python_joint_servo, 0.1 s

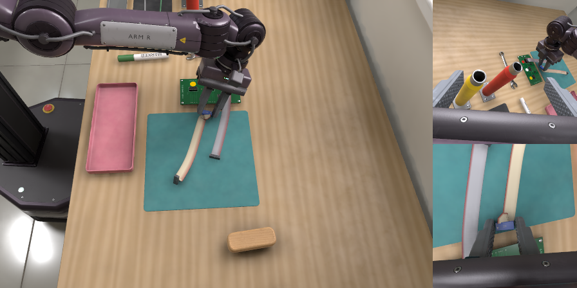R joints 62 -7 -18 21 -10 -105 -74, 621 -168 25, -32 -34 -88, -93 -4 36, 28. L joints 15 58 9 123 -72 -6 -73, 517 227 266, 63 -54 -56, -37 -84 39, 110. Torso joints 704. Camera 633 -629 693, 1 48 -87, 100 4 3
right.servo_j([1.084, -0.117, -0.314, 0.359, -0.171, -1.841, -1.292])
right.gripper.move(0.028)
left.servo_j([0.254, 1.013, 0.165, 2.153, -1.249, -0.103, -1.276])
left.gripper.move(0.110)
torso.move(0.704)

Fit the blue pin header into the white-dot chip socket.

right.servo_j([1.058, -0.108, -0.310, 0.407, -0.183, -1.863, -1.283])
